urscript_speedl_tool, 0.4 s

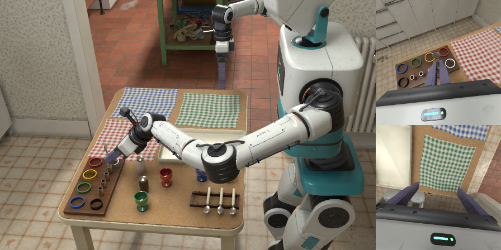R 98 848 1518, 0 100 0, 9 0 100, 128. L -305 929 1141, -65 71 27, 38 0 92, 8. Base. Camera 1017, -3 58 82, 100 5 0

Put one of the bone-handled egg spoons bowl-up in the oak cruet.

speedl(in_tool([0.000, 0.000, 0.000, 0.00, 0.00, 0.00]), a=5) # right
rq_move(0) # right
speedl(in_tool([-0.016, 0.000, 0.016, 0.00, 0.00, 0.00]), a=5) # left
rq_move(245) # left
set_base([0.000, 0.000, 0.000])
